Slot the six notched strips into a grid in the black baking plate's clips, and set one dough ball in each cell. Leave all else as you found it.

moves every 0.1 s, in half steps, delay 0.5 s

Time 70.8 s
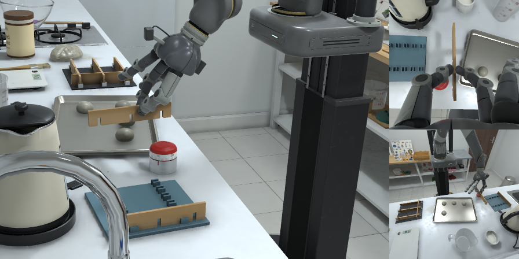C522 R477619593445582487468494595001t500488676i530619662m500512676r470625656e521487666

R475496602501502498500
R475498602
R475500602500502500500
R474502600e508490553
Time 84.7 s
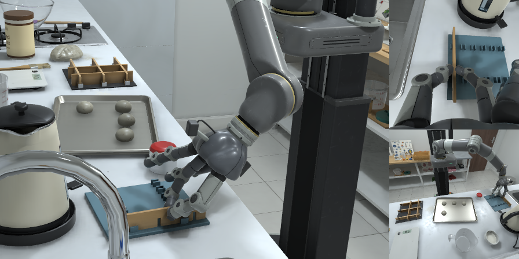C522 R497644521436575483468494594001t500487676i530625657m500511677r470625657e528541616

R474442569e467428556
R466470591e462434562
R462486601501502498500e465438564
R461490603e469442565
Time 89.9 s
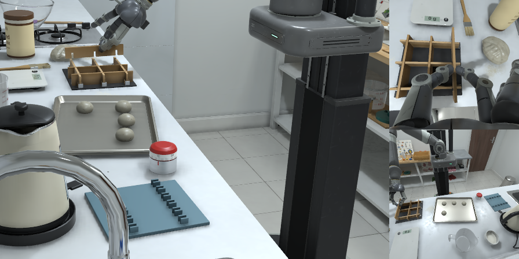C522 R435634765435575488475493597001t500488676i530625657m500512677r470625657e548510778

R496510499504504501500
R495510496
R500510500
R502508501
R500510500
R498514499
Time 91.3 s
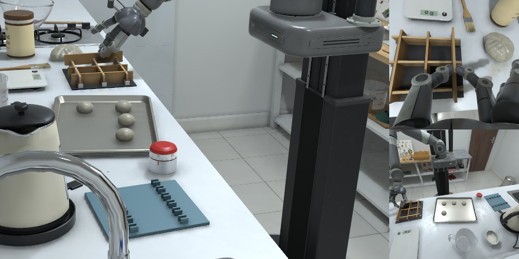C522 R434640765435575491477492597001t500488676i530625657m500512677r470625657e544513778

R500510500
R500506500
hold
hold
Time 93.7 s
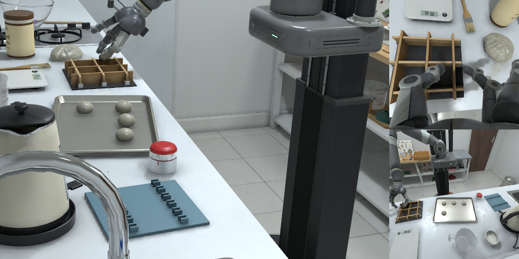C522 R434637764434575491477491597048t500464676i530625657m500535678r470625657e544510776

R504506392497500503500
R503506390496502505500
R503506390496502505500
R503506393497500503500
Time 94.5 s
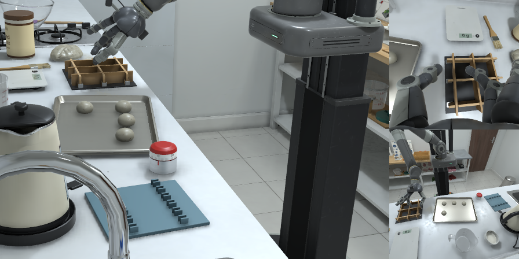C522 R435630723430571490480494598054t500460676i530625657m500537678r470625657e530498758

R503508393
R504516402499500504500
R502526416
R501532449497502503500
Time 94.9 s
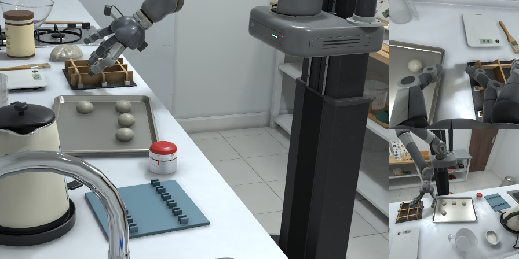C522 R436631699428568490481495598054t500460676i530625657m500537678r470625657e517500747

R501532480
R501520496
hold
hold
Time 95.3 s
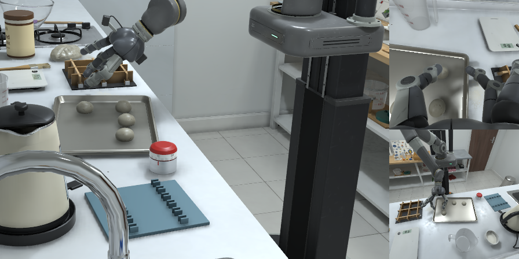C522 R436633676426566489482496598054t500460676i530625657m500537678r470625657e504505735

hold
hold
R497516500
R493530499
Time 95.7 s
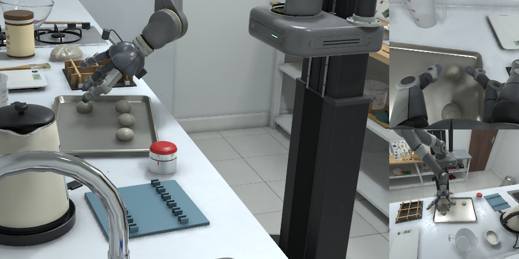C522 R436640669425565489483497599054t500460676i530625657m500537678r470625657e496513731

R491534498
R496528499
R500524500
R500522500
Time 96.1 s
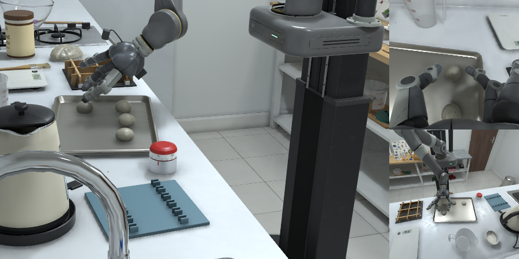C522 R436640669425565489483497598054t500460676i530625657m500537678r470625657e497513731

R500514500
hold
hold
Rt500505500m500497500
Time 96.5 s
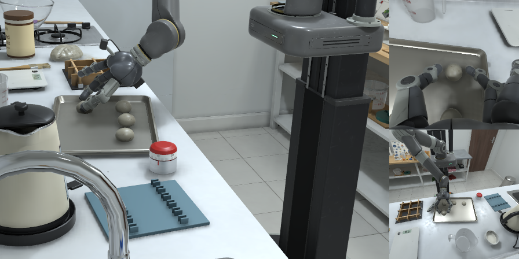C522 R435647669425565489483497598054t500460676i530625657m500537678r470625657e493520731

Rt500504501m500498501
Rt500504501m500498501
Rt500505501m500498501
Rt500506500m500497500
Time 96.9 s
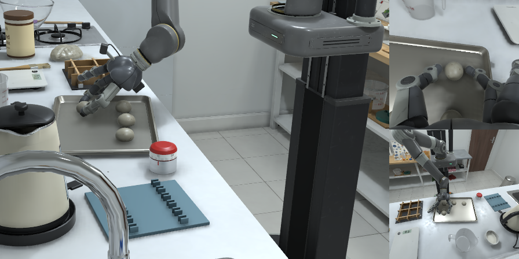C522 R435649668425565489483497598054t500460676i530625657m500537678r470625657e492523731

Rt500506500m500496500
Rt500506500m500496500
Rt500506499m500496500
Rt500506499m500496500
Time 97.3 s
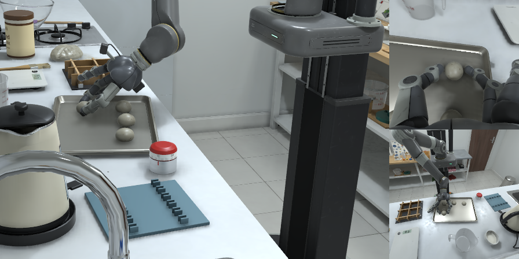C522 R435649669425565489483497598048t500464677i530625657m500535679r470625657e492523731

Rm500496499
Rm500495499
hold
R500498500
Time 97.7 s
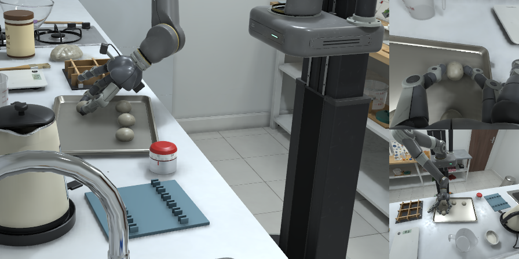C522 R435649668425565489483497598038t500470677i530625657m500532679r470625657e492523731

R500484500m500496500
R500468500
R500446503m500496500
R498430512m500495499e541430503
R495436540502508501500m500495499e545436512
R489454569502516501500m500495499e541450516
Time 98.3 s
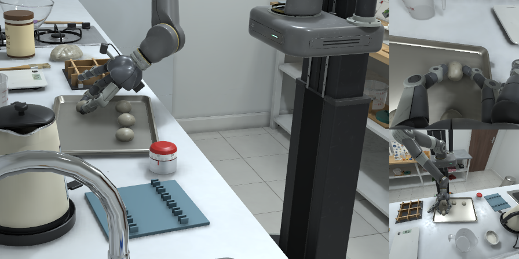C522 R435649669425565489483497598033t500473676i530625657m500529679r470625657e492522731

R487476588503522500500e535468521
R485492597503524500500
R485498597502524501500
R485500597503522503500
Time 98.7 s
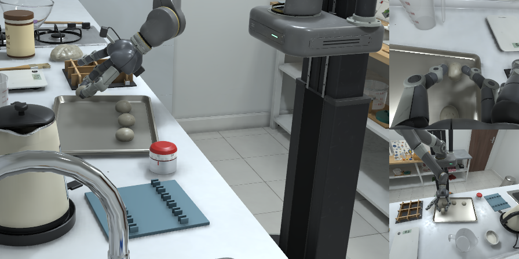C522 R434636671424565490484496599031t500473676i530625657m500527679r470625657e498511731

R486500595504522501500
R486500595503522500500
R485498597503524500500e514500524
R485500599504524501500e512504523
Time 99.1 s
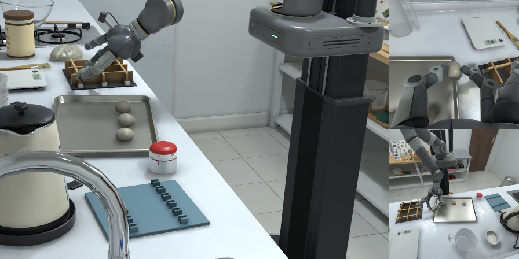C522 R432632691424565503500495600029t500473676i530625657m500526679r470625657e505504736

R485500597503522503500
R486500595503522503500
R486500595504524501500
R484502594503524500500
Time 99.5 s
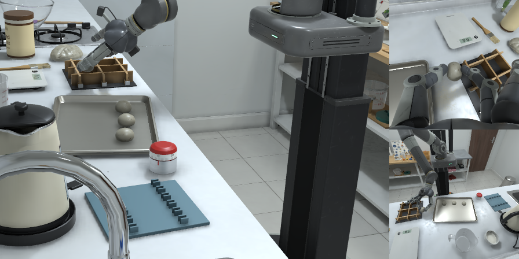C522 R429632712425564517517493598029t500473676i530625657m500526679r470625657e509502740

R486510585503522500500e497516519
R491520570502518501500e492526522
R495528540502510501500e487530515
R498528514
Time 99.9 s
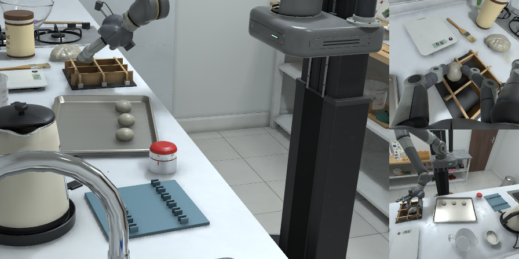C522 R426632734429563531534492594028t500474676i530625657m500525679r470625657e512503745

R500518503
hold
hold
hold
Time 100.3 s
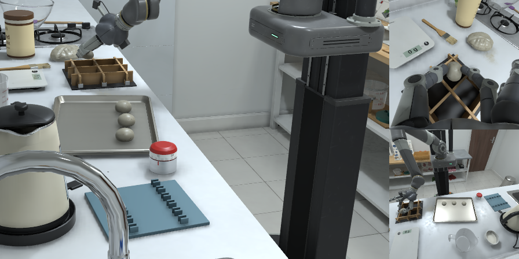C522 R423635752434562542547491588028t500474676i530625657m500525679r470625657e512506748

hold
hold
R501510498
R501518498
R501518498
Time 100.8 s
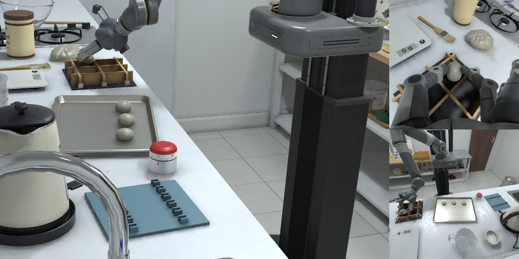C522 R423638752434562543547490587028t500474676i530625657m500525679r470625657e510510750

R500512500
R500508500
hold
hold
hold
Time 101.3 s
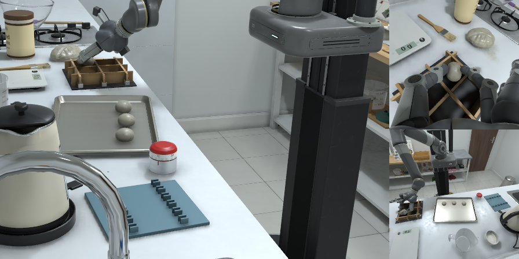C522 R424640752434562543547490588028t500474676i530625657m500525679r470625657e509511750

R500494500t500492500m500507499
R500490500t500483500m500516499
R500484500t500483499
R501478498t500492500m500508500
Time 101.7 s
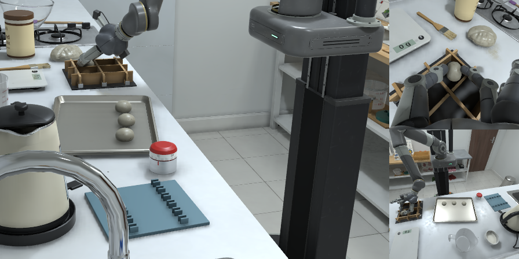C522 R423642752434562543547490587027t500474676i530625657m500525679r470625657e508513751

R505464488m500501500
R510456475500498500500t500501500
R520466444498494499500e512466479
R529484418498490499500m500499500e502478478
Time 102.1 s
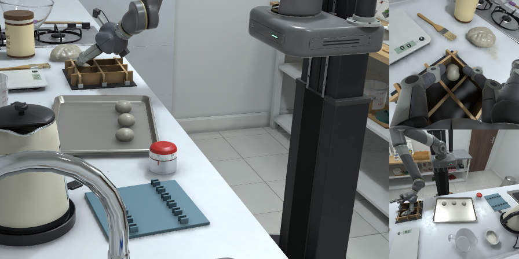C522 R423641752434562543547490588047t500464676i530625657m500535678r470625657e508512750

R531496406498486499500t500501500e492488475
R533500405498488499500e487494471
R534500403498488499500e484496469
R534502403498488499500e481498466
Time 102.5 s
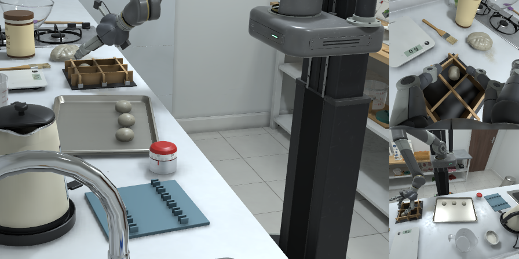C522 R425633748433562542546490588056t500459676i530625657m500538678r470625657e511505747

R534500403498488499500e478500464
R534502406498488499500e477504462
R533502405498488499500e476506460
R533502405498490499500e476506457
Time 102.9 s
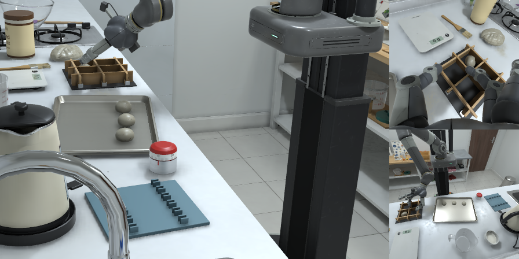C522 R432632727430563535538491592055t500460676i530625657m500538678r470625657e510502742

R534500403498490499500e476508454
R535500404497488500500
R534500406497488500500
R533502405498488499500e476510444
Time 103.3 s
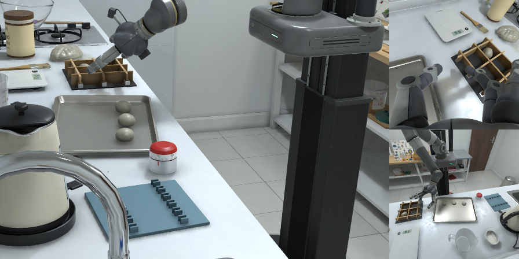C522 R439632706428564527529492595054t500460676i530625657m500538678r470625657e506502734

R534502403498488499500e478514445
R533500405498488499500e481514442
R533500405498488499500e483512439
R534500403498488499500e484514438
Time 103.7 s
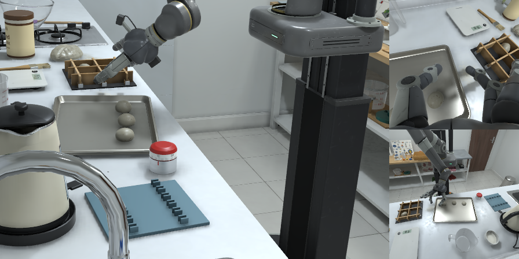C522 R447632684426564520521493598054t500460676i530625657m500538678r470625657e500503724

R534502403498488499500e487514437
R533500405498488499500e492512438
R534500406498488499500e493516437
R533504408498488499500e494518438
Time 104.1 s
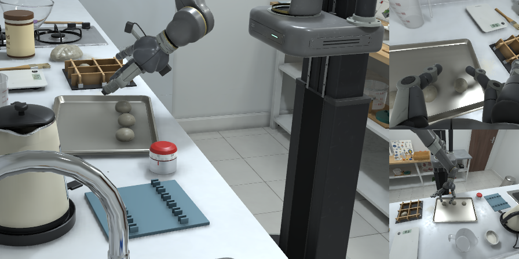C522 R454632663425565513512494599054t500460676i530625657m500538678r470625657e496506711

R529514415497490500500e492526441
R525522430497492500500e488534449
R515528457498494499500
R506530484
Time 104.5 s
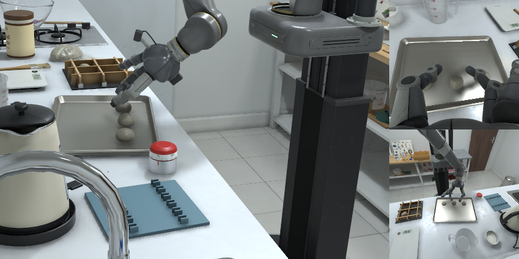C522 R461633641425566506503495600054t500460676i530625657m500538678r470625657e493509697

R503520497
hold
hold
hold
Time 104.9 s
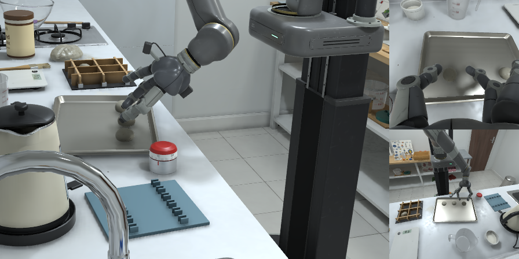C522 R467636624425566500496496600054t500460676i530625657m500538678r470625657e491515683

hold
R496516499
R493530499
R496534499
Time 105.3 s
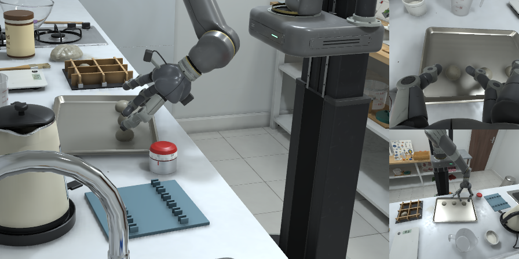C522 R467640623425566499496496600054t500460676i530625657m500538678r470625657e489518680

R497528500e490530494
R500524500
R500522500
R500512500
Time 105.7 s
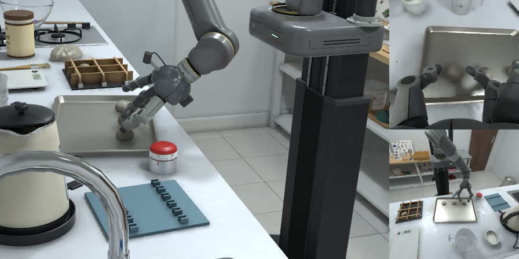C522 R467642623425566499496496600054t500460676i530625657m500538678r470625657e489519680

hold
hold
hold
Rt500505500m500497500
